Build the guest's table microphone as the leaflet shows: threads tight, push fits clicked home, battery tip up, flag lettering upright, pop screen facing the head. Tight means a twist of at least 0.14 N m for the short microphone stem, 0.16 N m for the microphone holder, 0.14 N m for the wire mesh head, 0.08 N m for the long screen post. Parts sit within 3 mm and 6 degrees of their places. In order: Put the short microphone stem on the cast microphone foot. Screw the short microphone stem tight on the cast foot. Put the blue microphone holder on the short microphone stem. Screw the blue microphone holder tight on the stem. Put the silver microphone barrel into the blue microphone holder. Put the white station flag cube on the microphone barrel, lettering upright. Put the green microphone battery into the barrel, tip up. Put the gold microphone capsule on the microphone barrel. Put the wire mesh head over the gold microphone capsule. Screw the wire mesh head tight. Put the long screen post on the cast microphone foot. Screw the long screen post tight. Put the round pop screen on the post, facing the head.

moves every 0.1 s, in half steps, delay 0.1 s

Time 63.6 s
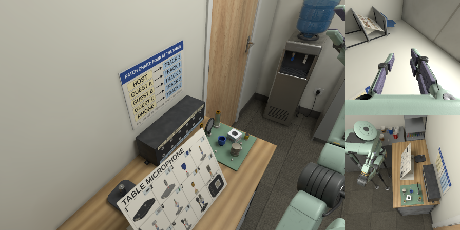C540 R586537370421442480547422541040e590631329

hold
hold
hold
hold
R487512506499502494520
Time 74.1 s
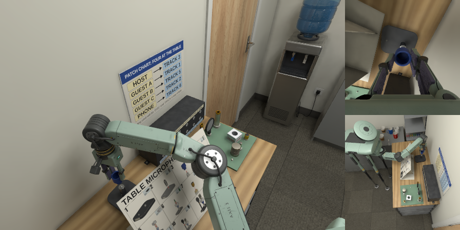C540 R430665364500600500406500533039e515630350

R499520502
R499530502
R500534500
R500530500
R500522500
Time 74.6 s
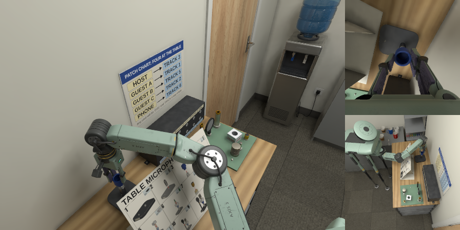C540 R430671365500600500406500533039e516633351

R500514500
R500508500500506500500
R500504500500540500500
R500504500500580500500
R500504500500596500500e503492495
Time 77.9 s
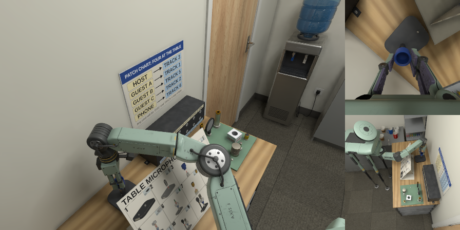C540 R430674365500600500520500402039e518628349

hold
hold
hold
hold
R500500500500494500500
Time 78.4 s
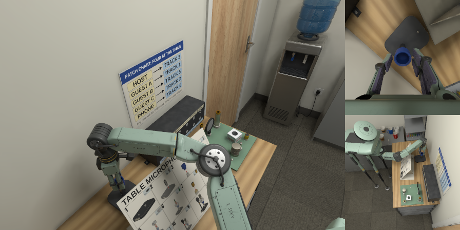C540 R430674365500600500520500402050e518628349

R500500500501454498500
R500500500501412498500
R500500500500394500500
R500502500500390500500
R502502501500392500500
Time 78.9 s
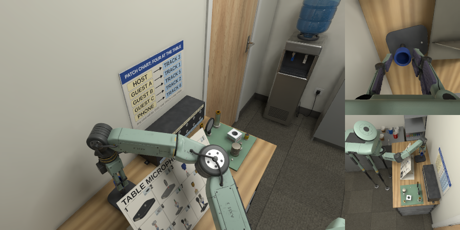C540 R430674365500600500569500427050e518631350

R500500500500390500500
R500500500500392500500
R500500500501390498500
R501500498501392498500e492526509
R498500499500392500500
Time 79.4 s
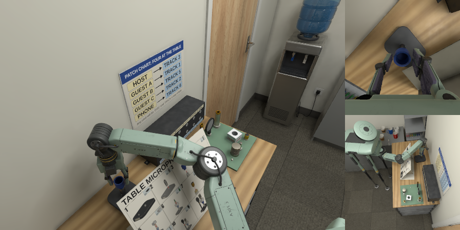C540 R430674365500600500595500532050e517637353

R500502500500390500500
R500500500500390500500
R500500500500390500500
R500500500500400500500
R500500500501438498500e498496499
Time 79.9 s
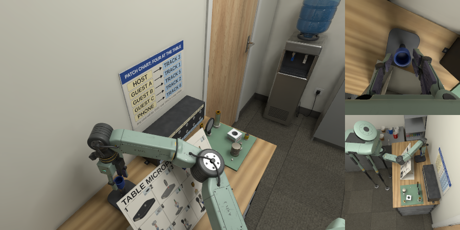C540 R430674365500600500521500598050e515643355

R500500500501478498500
R500500500500496500500
R500502500500500500485
hold
hold
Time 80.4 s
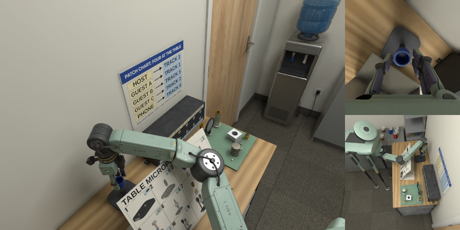C540 R430674365500600500502500600048e515642355

hold
hold
hold
R500500500500500500495
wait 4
R500500500500544500500
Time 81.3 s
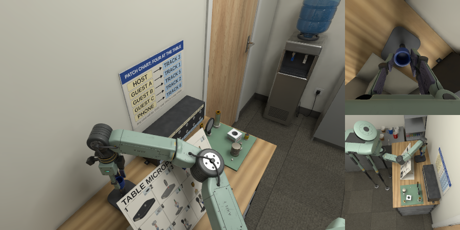C540 R430674365500600500502500600039e515642355

R500500500499590502500
R502500501499606502500
R500500500500604500500
R500500500500606500500
R500500500500606500500
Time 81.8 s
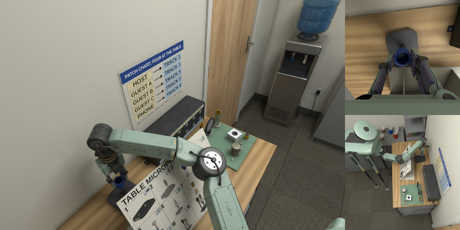C540 R430674365500600500576500565039e516639354

R500500500500606500500
R500500500500606500500
R500500500499608502500
R500500500500604500500
R500500500500606500500e500500500
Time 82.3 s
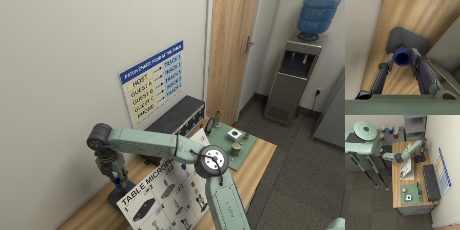C540 R430674365500600500595500470039e517633351

R500500500500606500500
R500500500500606500500e500492496
R500500500502600501511
R500500500500562500500
R500500500500522500500
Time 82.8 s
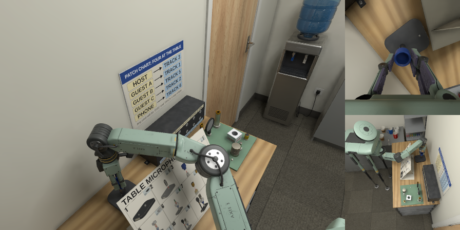C540 R430674365500600500538500407040e518630350

hold
R500500500500492500500
R500500500500454500500
R500500500500414500500
R502500501500394500500
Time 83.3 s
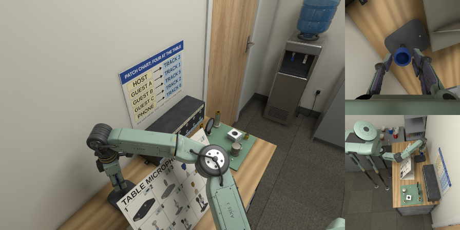C540 R430674365500600500542500409050e518630350

R500500500500392500500
R500500500500390500500
R500500500500392500500
R500500500500392500500
R500500500500392500500
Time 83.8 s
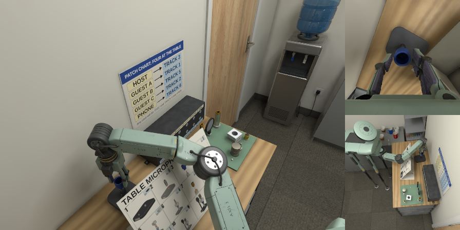C540 R430674365500600500600500498050e517636353

R498500499500392500500
R500500500501398498500
R500500500500438500500
R500500500500480500500
R500500500500496500500
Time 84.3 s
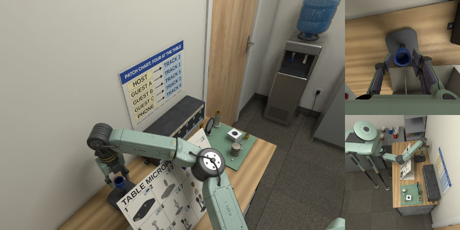C540 R430674365500600500572500569050e516640354

R500500500500500500485
hold
hold
hold
hold
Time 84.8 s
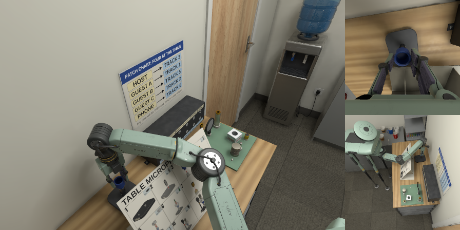C540 R430674365500600500571500570039e516640354

hold
R500500500500500500495
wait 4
R500500500500546500500
R500500500500592500500e502492497
R500500500500608500500
R500500500500608500500
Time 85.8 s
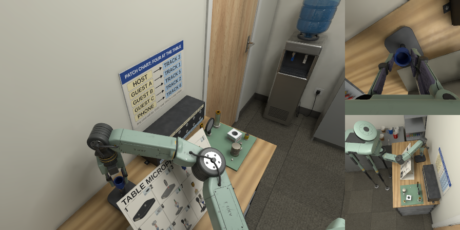C540 R430674365500600500594500533039e516639354

R500500500500610500500
R500500500500608500500
R500500500500608500500
R500500500500606500500
R500500500500608500500
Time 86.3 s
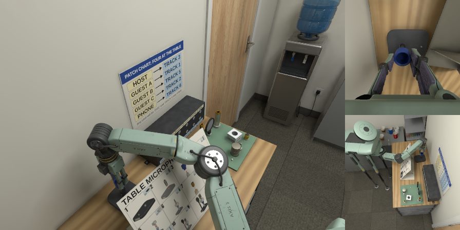C540 R430674365500600500577500436039e517634352

R500500500500602500511
R500500500500564500500
hold
hold
R502500501500492500500
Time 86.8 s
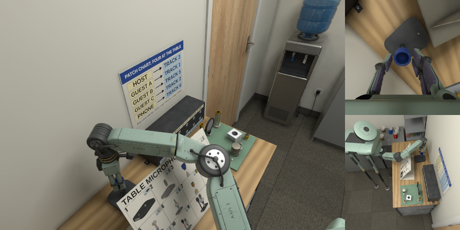C540 R430674365500600500529500404050e518629349

R500500500500454500500
R500500500500414500500
R500500500500396500500
R500500500500392500500e496528514
R500500500500392500500
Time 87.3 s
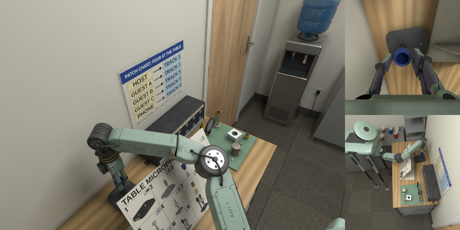C540 R430674365500600500581500441050e518633351

R500502500500392500500
R498500499500392500500
R498500499502390501500
R500500500502392501500
R502500501501400498500
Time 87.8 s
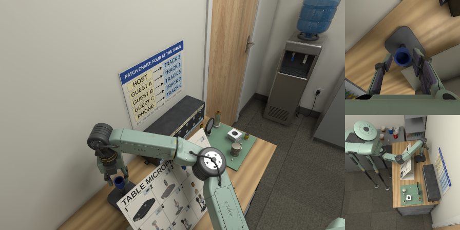C540 R430674365500600500596500530050e516639354

R500500500501436498500
R498500499500478500500
R500500500
R500500500500500500485
hold
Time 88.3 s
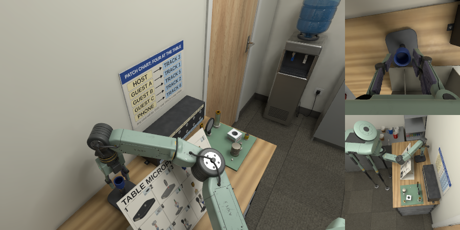C540 R430674365500600500571500570050e516641354

hold
hold
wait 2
R502500501500500500495
hold
hold
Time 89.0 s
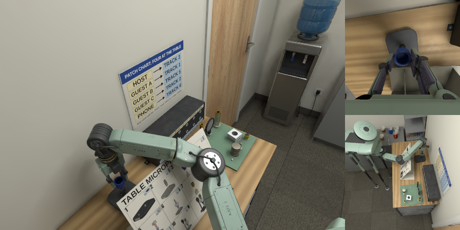C540 R430674365500600500571500571039e516641354

R500500500500546500500
R500500500500592500500
R502500501500608500500
R502500501500608500500e503488495
R500500500500608500500
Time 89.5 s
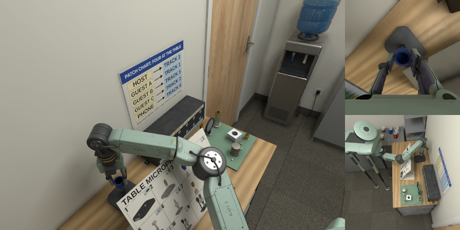C540 R430674365500600500599500513039e516638353

R500500500500610500500
R500500500500610500500
R500500500500610500500
R500500500500610500500
R500500500500598500511
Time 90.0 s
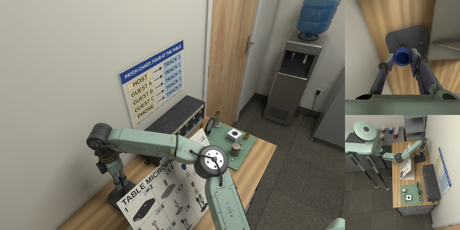C540 R430674365500600500561500421039e517633351

R500500500500562500500
hold
hold
R500500500502492501500
R500500500500454500500
